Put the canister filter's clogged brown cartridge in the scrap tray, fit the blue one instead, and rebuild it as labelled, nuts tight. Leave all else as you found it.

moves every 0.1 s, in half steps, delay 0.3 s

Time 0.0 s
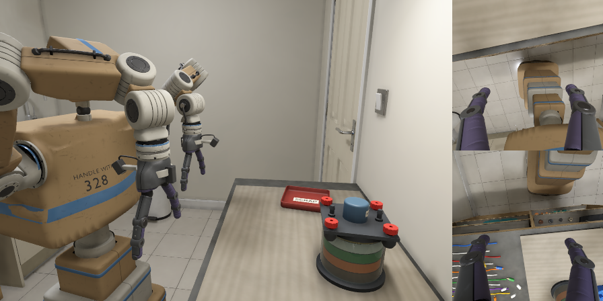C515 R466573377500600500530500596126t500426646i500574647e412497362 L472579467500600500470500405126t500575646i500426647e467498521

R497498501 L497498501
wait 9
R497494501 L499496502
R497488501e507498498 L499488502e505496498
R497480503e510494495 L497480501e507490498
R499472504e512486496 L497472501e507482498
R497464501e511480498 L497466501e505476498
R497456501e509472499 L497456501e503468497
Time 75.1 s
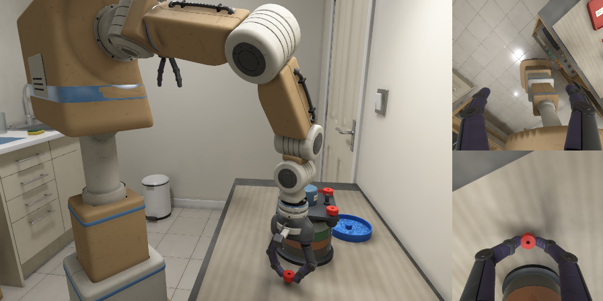C515 R533609386500600500417500556019t500483646i500518646e513489369 L444506533500600500567500426126t500575646i500426647e396432558

hold
R498496499t500504499i500494498
Rt500499500i500499500
Rt500498500i500502500
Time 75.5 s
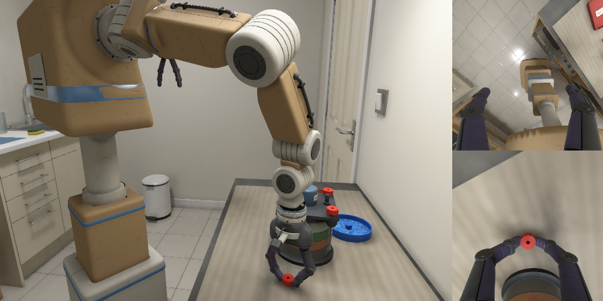C515 R533610386501600500417501556019t500483646i500518646e513490369 L443506533500600500567500426126t500575646i500426647e396432558

R497492501500502500500t500496500i500504500
R497472501500516500500
R498448499500534500500t500497500
R496426499499564502500
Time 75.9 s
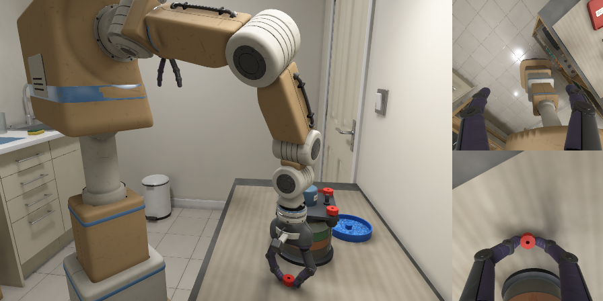C515 R533609386501600500417501556023t500480646i500520646e513490369 L444506533500600500567500426126t500575646i500426647e396432558

R497412501499592502500
R499404502499606502500
R503406503499610502500
R517412511499608502500
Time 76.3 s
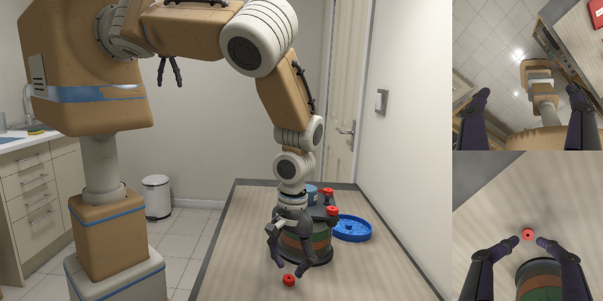C515 R533598386500600500442500581029t500477646i500522646e508483361 L444506533500600500567500426126t500575646i500426647e396432558

R531420520499606502500
R546434530499606502500
R559446537499606502500
R563454543500604500500
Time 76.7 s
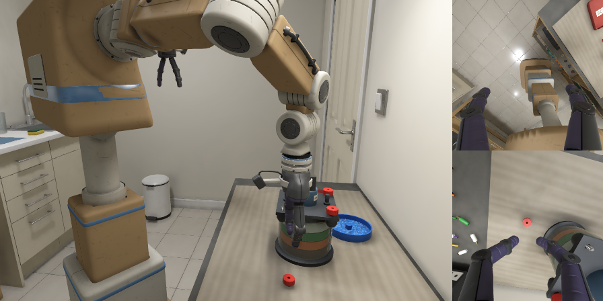C515 R536579388500600500518500598029t500477646i500522646e505478357 L443506533500600500567500426126t500575646i500426647e396432558

R562462540500598500500
R555472535498586499500e541496558
R546482532498572499500e537496556
R538496525498546499500e526500550
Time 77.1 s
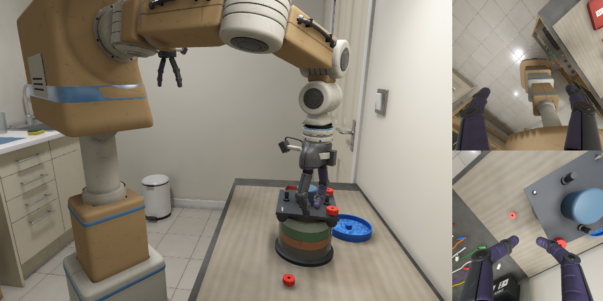C515 R549568396500600500582500558029t500477646i500522646e512479366 L444506533500600500567500426126t500575646i500426647e396432558

R526510516500522500500
R514512509
R503512503
R497506501
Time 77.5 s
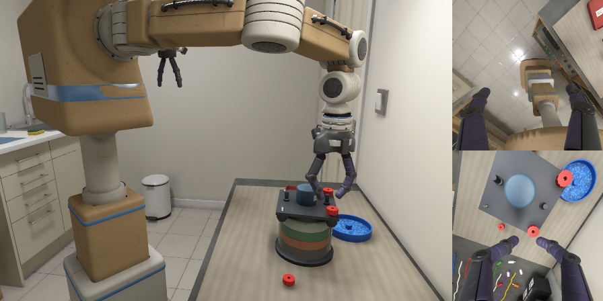C515 R559566402499600500599501517029t500477646i500522646e518479376 L444506533500600500567500426126t500575646i500426647e396432558

hold
hold
hold
hold
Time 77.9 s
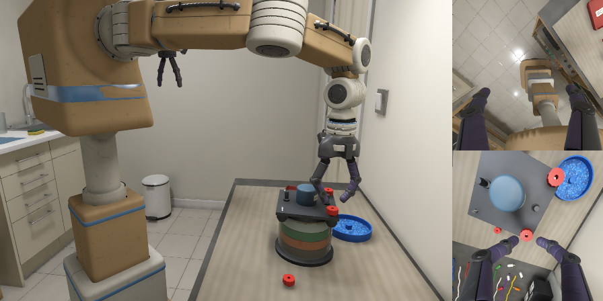C515 R561569403499600500599501515029t500477646i500522646e519480377 L444506533500600500567500426126t500575646i500426647e396432558

R494512500
R492526499
R492526497
R494518498t500505500i500496500
R496508500
